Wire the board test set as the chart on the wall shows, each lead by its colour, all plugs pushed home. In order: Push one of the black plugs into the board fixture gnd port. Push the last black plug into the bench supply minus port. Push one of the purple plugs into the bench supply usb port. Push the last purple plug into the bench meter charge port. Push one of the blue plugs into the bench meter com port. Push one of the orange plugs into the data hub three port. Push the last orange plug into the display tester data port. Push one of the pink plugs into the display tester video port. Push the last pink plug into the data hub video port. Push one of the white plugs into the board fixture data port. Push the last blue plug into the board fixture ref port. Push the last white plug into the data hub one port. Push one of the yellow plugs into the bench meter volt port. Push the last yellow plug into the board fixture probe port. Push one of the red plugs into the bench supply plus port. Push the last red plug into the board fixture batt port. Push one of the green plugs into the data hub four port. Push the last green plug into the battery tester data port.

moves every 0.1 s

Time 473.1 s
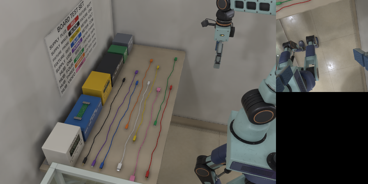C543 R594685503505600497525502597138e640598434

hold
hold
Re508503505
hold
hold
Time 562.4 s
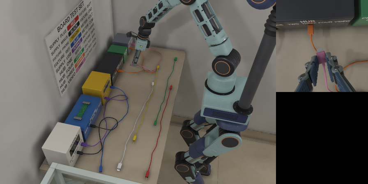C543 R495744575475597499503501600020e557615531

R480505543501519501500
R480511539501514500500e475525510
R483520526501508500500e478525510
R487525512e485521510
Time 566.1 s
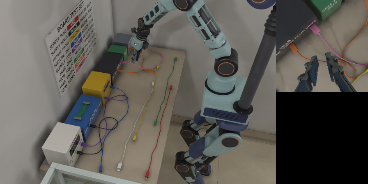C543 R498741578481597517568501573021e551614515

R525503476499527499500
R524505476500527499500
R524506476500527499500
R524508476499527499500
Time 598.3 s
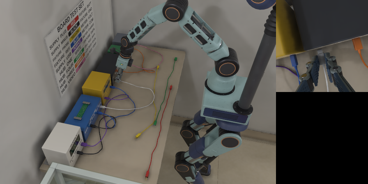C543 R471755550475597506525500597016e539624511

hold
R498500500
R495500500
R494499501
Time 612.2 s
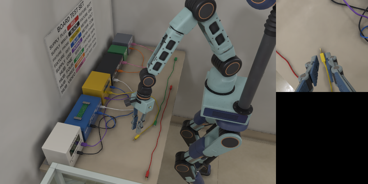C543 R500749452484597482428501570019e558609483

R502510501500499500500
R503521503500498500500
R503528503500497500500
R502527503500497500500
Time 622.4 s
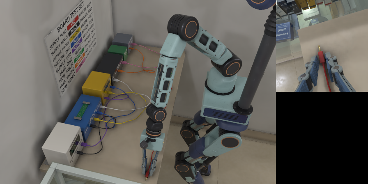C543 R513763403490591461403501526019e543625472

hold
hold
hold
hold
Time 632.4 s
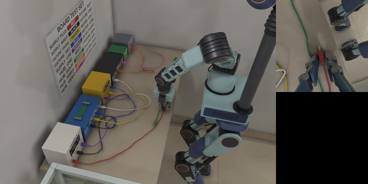C543 R538763499510597522593499464019e567628440

hold
hold
hold
hold
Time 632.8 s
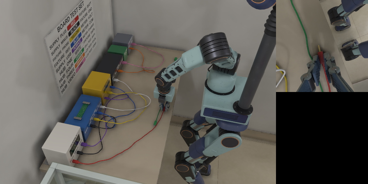C543 R538764498510597523593499464011e567628440

hold
hold
hold
R500486500500498500500
R497472498500495500500
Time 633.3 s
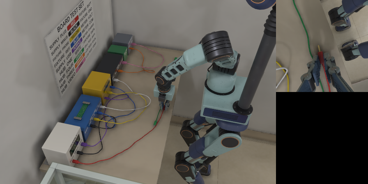C543 R537759498509597522594499466011e569626440

R487466491500490500500
R474468483501483500500e528492495
R463477477501478499500e517499493
R457487473501476500500
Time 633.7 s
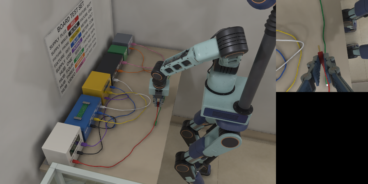C543 R528749492504597524599499487011e579622439

R455495472501474500500
R456497472500473500500
R458498474499473501500
R458498475499473501500
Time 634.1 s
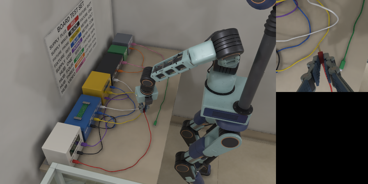C543 R506747479494597524595498532011e576623439

R459498475500473501500
R459498475500472501500
R458498475500472501500
R458497475499474501500
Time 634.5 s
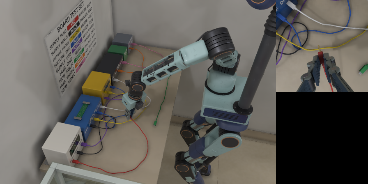C543 R491746469485597521577498564011e569624442

R457498475499474500500e479505508
R456498475499474501500
R455498473499475501500
R453498473499476501500
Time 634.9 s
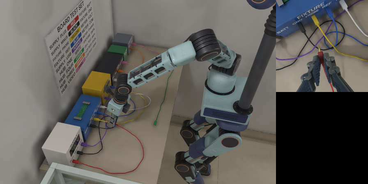C543 R469745456478597512543499590011e559628445

R452504474500479501500
R455510476499484501500
R467520484499491501500
R479526494
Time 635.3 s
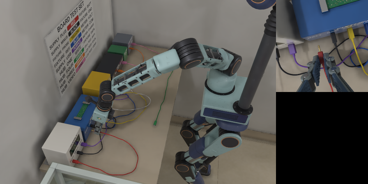C543 R452751448476597507525499597011e546638447

R485521500
R488510503
R493503503
hold
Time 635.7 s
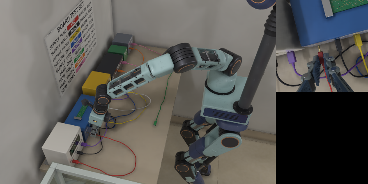C543 R448756449476597506525500597011e541644448

hold
hold
R499500500
R496500501
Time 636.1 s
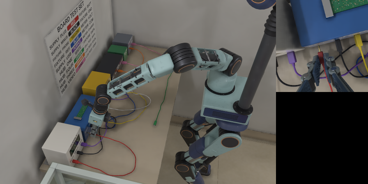C543 R448756449475597506525500597011e541644448

R494500502
R493500502
R493501502
R493501502
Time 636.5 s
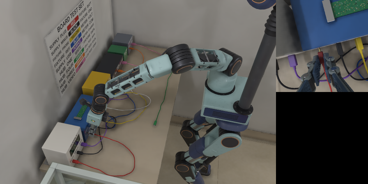C543 R445755449476597506525500597011e540646449

R494501502
R495501502
R493501502
R492501502
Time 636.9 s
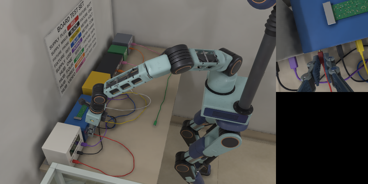C543 R445755450476597506525500597011e539647450

R492501502
R491501502
R491501503
R492501502
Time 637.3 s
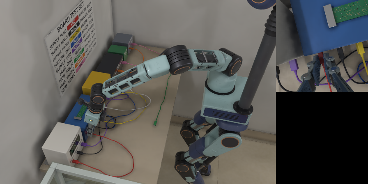C543 R443755450477597506525500597011e538647450

R494501502
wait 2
R496501501
R498501501500500501511
R499501501
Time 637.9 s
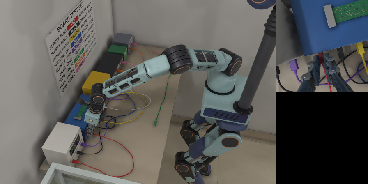C543 R443755450476597506525500597014e538647450

hold
hold
R501498500
R503487500
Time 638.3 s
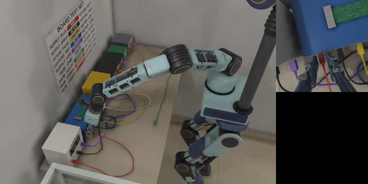C543 R443755450476597506525500597022e538647450

R507476503
R517472515500503500500
R527476529500507500503
R532484541500509500500
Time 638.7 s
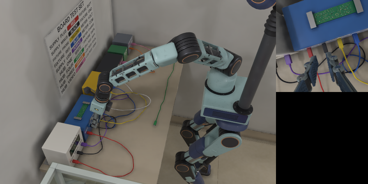C543 R452744459475597508531500595025e545635452

R535492547500510499500
R535498548500511499500e516478510
R535499549500512499500
R536499549501513499500
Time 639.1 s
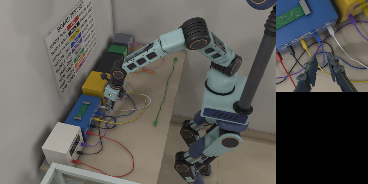C543 R467742480477597511547501588025e552624458

R536498550501513499500
R535498549500513499500
R535499549500514499500
R534499549500515499500
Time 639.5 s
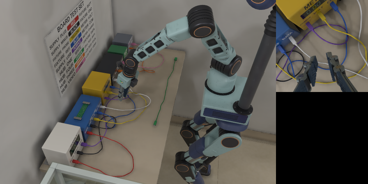C543 R481742499480597515561501579025e557616465

R535499548500515499500e506491511
R535498549501515499500e505492510
R535499548501515499500e503493513
R534500548500516499500
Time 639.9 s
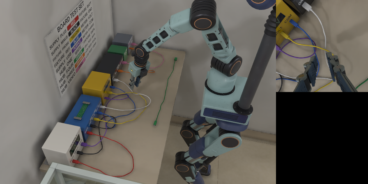C543 R498741522485597519579501561025e560612472

R534500548500516499500
R534501548500515499500
R534503548501515500500
R535504549501516500500
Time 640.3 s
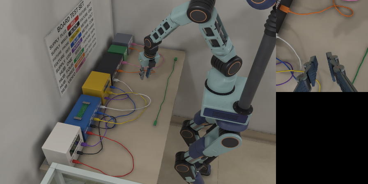C543 R513742543489597522591501540025e559609481

R535504549500516499500
R535505550500515499500
R535505550501515499500e488505526
R535505548501514499500e488506526
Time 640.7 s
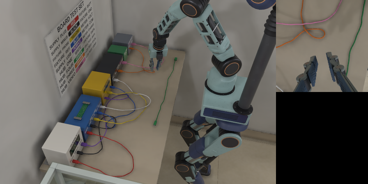C543 R528744565496597523598500518025e555610493

R534505548500514500500e489507530
R534505549500514500500e490508533
R536504549501513500500e491509535
R535504548501512499500e493510536
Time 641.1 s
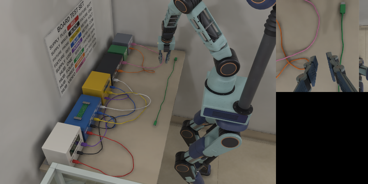C543 R543746586500597523600500498025e551613508

R535505549500512499500e494512538
R535505549500512500500e496514538
R534504547501511500500
R531503541501508500500
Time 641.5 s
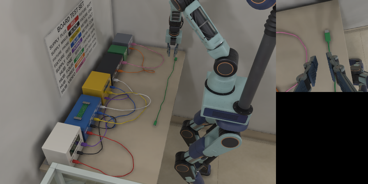C543 R556748604504597522599500483025e549619525

R526503535501506500500
R519503527501505500500
R514502520501504500500
R507500511
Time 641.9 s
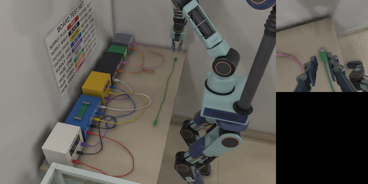C543 R565749617506597522597500475025e550623535

hold
R500500500
R500500500
R500502500
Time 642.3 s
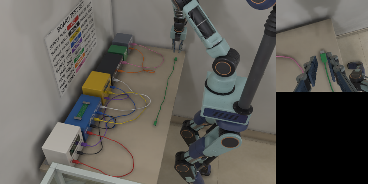C543 R565749618506597523597500475025e550624536

R499510497500501499500
R498520495
R497527495500501500500
R499528496
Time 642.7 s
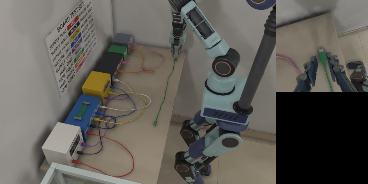C543 R564758616507597523596499473025e548627538

R499522497
R500515498
R500507499500501500500
R500502500
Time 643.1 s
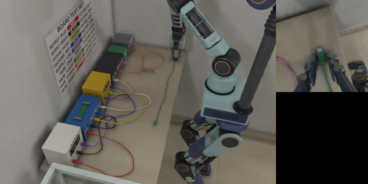C543 R564764615507597523596499473025e548630542

hold
hold
R500500500500500500475
hold
hold
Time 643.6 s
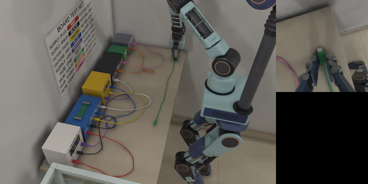C543 R564764615507597522596499473016e547630542

hold
hold
hold
R500487500500498500500
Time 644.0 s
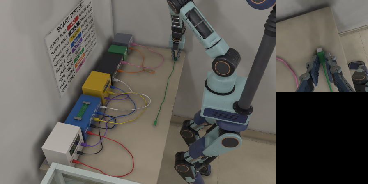C543 R564764615507597522596499473016e547630542

R497474500500496500500e503486486
R486466500500490500500e502483480
R472467500500484500500e502485478
R458475500500480500500
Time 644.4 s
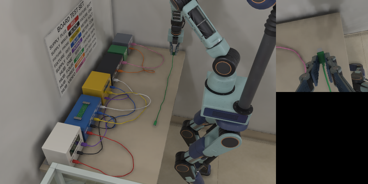C543 R558751615503597523599500487016e549623534

R450486500500477500500
R448494500500475500500
R450497500501475500500
R451498500501474500500
